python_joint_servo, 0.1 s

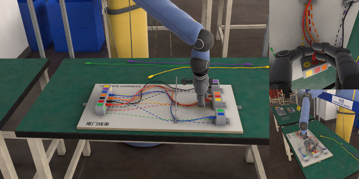R joints 72 32 -104 50 -64 24 -18, 865 -338 41, -17 33 -93, -58 73 36, 0, tips 0 -9 160, 15 2 161, -15 14 159. Torso joints 941. Base. Camera 1663 -1321 882, -68 51 -52, 63 78 -6
arm.servo_j([1.258, 0.556, -1.824, 0.868, -1.125, 0.427, -0.313])
arm.gripper.move(0.000)
arm.move_thumb(0.000, -0.009, 0.160)
arm.move_index(0.015, 0.002, 0.161)
arm.move_middle(-0.015, 0.014, 0.159)
torso.move(0.941)
base.move(0.000, 0.000, 0.000)

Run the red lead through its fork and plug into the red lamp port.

arm.servo_j([1.292, 0.445, -1.953, 0.730, -1.191, 0.525, -0.351])
arm.move_thumb(0.000, 0.007, 0.148)
arm.move_index(0.015, -0.010, 0.152)
arm.move_middle(-0.015, 0.002, 0.153)
torso.move(0.940)
